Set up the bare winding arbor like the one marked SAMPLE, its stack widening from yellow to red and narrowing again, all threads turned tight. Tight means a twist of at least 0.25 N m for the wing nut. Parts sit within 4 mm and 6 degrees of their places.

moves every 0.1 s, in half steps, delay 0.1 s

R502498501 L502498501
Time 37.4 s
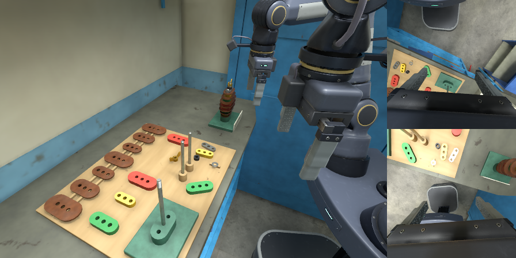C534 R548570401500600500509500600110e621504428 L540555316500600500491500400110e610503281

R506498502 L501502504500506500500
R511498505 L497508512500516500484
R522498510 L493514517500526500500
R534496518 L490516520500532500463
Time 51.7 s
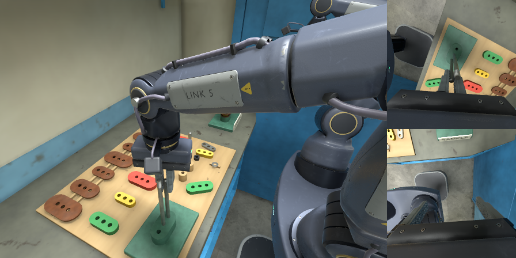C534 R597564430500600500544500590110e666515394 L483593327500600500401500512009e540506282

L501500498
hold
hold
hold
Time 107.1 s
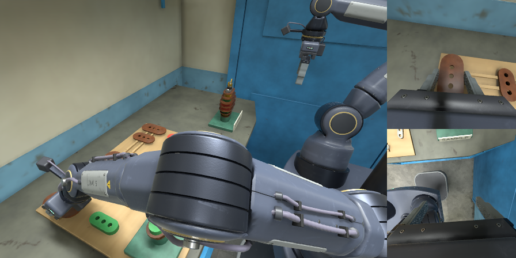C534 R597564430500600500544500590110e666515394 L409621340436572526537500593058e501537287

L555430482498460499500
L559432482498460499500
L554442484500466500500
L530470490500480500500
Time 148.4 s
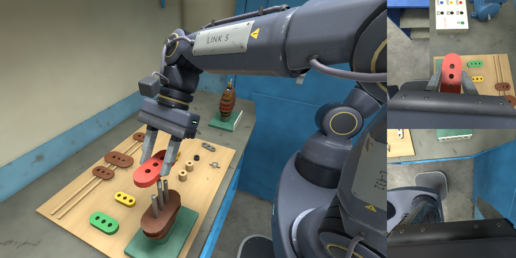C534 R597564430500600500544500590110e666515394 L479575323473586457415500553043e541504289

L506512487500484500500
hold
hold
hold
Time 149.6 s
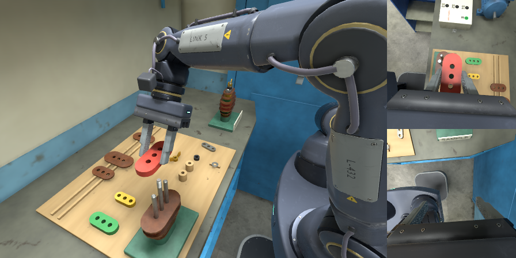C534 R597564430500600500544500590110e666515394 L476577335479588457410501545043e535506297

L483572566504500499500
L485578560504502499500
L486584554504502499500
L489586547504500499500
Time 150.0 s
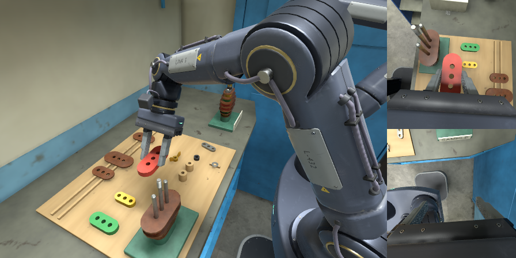C534 R597564430500600500544500590110e666515394 L472594349480589459411501545043e526513311

L489590538504500499500
L491594531505500497500
L494592521
L499582512504500499500
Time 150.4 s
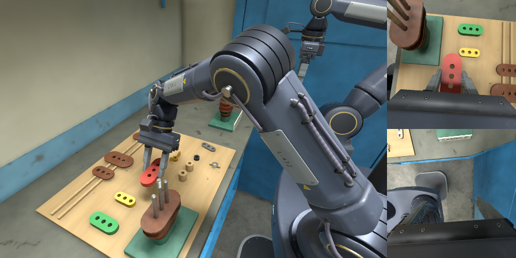C534 R597564430500600500544500590110e666515394 L470614357481590461411501545043e518522321

L501562504
L500540500
L501518498502500501500
hold
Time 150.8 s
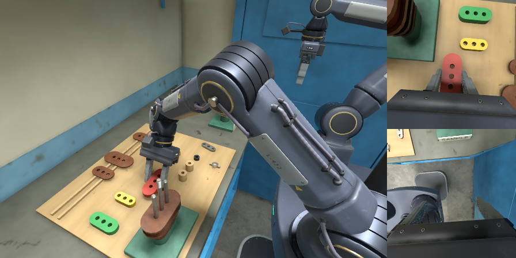C534 R597564430500600500544500590110e666515394 L469626359482591462411500545043e514528325

hold
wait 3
L501496496
hold
hold
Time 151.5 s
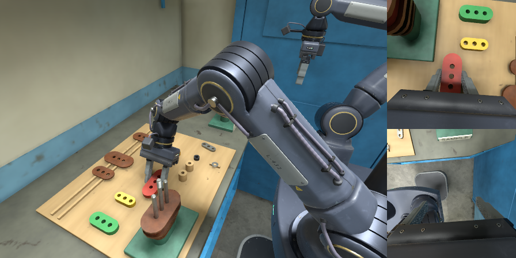C534 R597564430500600500544500590110e666515394 L469626358481591463411500545043e514528325

hold
L502502499
L502506501
L500510500
L501510498
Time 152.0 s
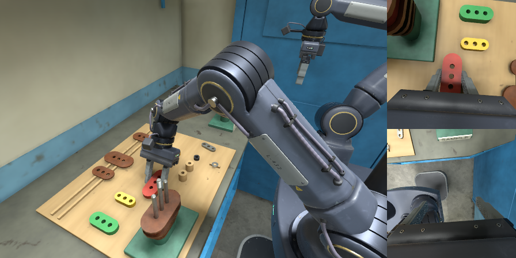C534 R597564430500600500544500590110e666515394 L470626358481591463411500545043e514528325

L501510498
L502508499
L501498498
hold
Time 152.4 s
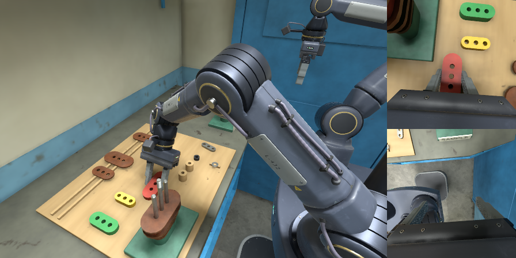C534 R597564430500600500544500590110e666515394 L469628358481590462410500544043e513529326

hold
hold
hold
hold
L502500499502500501513
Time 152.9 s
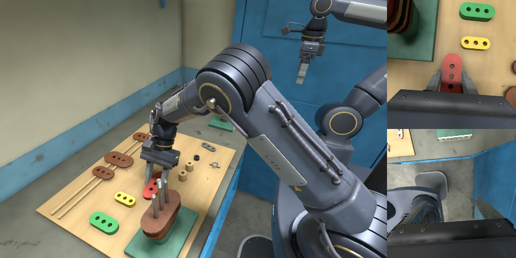C534 R597564430500600500544500590110e666515394 L469628358481591463411500545043e513528326

hold
hold
hold
hold
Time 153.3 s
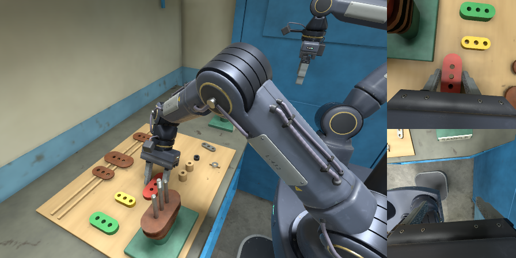C534 R597564430500600500544500590110e666515394 L470628358481591463411500545056e513528326

hold
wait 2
L501488498
L501478498498500499500
L500468500495500503500
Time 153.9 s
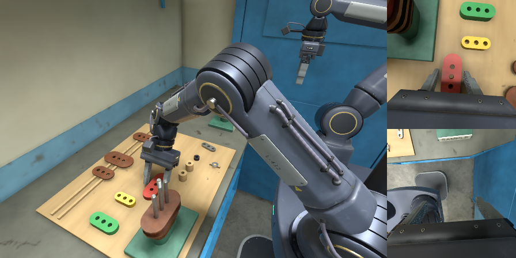C534 R597564430500600500544500590110e666515394 L470627358481591463411500545056e513528325

L501464498491500504500
L501472498490498505500
L501484498490498505500
L501494498
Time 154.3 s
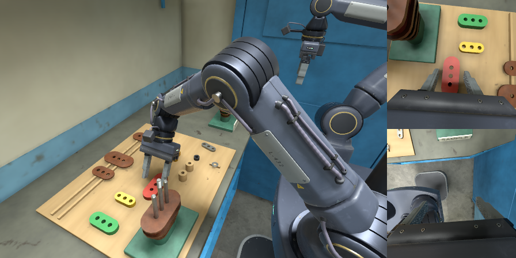C534 R597564430500600500544500590110e666515394 L469621358479589458410500544056e516526326

L501496498498500501500
hold
hold
L502510499500502500500
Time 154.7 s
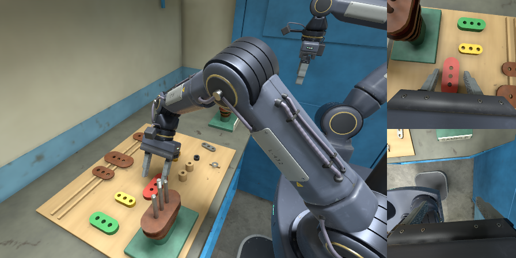C534 R597564430500600500544500590110e666515394 L469620358478587456410500544056e516527328

L502520499
L502528499500502500500
L502530499
L502526499
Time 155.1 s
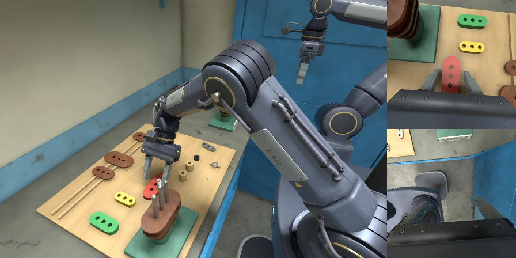C534 R597564430500600500544500590110e666515394 L469624359478587456411500545056e515528329

L501518498500500500477
L501512498
hold
L501500498
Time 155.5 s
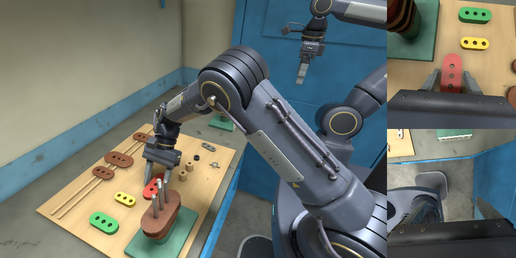C534 R597564430500600500544500590110e666515394 L470628359478587456411500545056e514530331

hold
hold
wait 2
L501484498
L501466496
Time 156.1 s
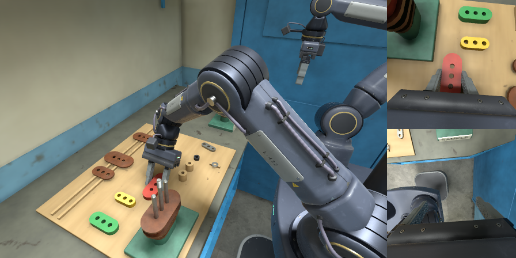C534 R597564430500600500544500590110e666515394 L470629359478587456411500545043e514530331

L504440493
L506420485
L507408477
L508406471
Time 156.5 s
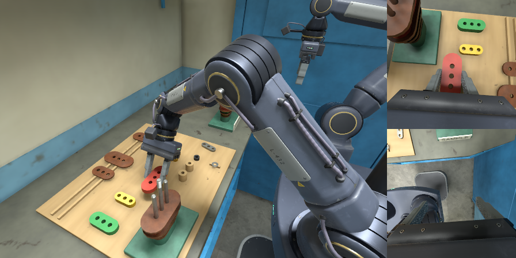C534 R597564430500600500544500590110e666515394 L470617357478587456411500545043e517524326

L510410465
L512412460
L513412456
L514412452
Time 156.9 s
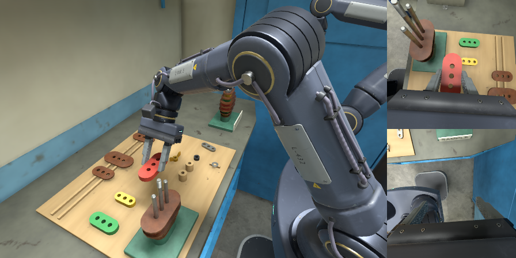C534 R597564430500600500544500590110e666515394 L472598350478587456411500546043e524515316

L515418446
L517424440
L519432433
L521444427
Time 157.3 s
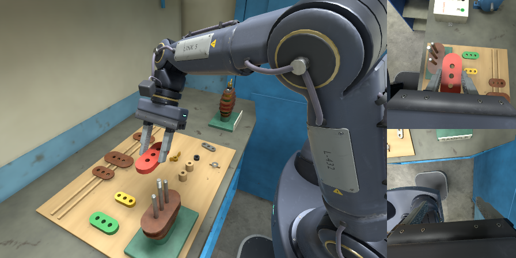C534 R597564430500600500544500590110e666515394 L475580339478587456411500545043e532508304

L521474427
L519502433
L514518450
L510520474500498500500
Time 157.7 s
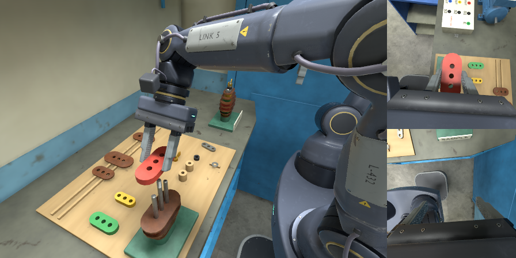C534 R597564430500600500544500590110e666515394 L479574324477587456411500545043e540504291

L505512491
L501504496
hold
hold
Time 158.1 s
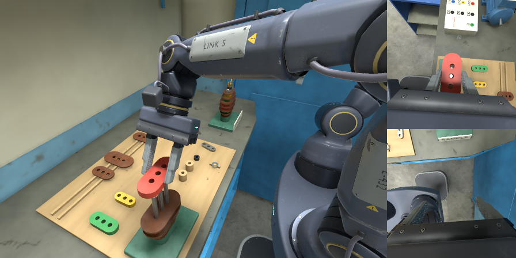C534 R597564430500600500544500590110e666515394 L480577321478587456411500545043e541504289

L500482500
L501468504
L496468520
L491482537502500499500
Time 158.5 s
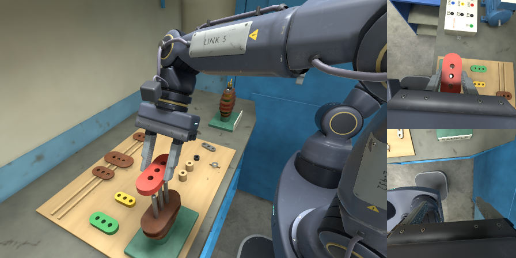C534 R597564430500600500544500590110e666515394 L480574321478587456411500545043e542504289

L483510558504500499500
L479538573504500499500
L480558577502500499500
L480568576505500497500
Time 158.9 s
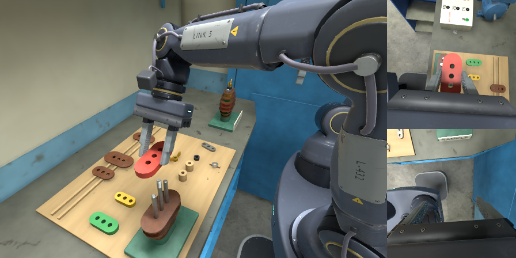C534 R597564430500600500544500590110e666515394 L477575333479588458410500545043e536506297

L483572566
L485580558504502499500
L487582552506502500500
L487586546507500498500
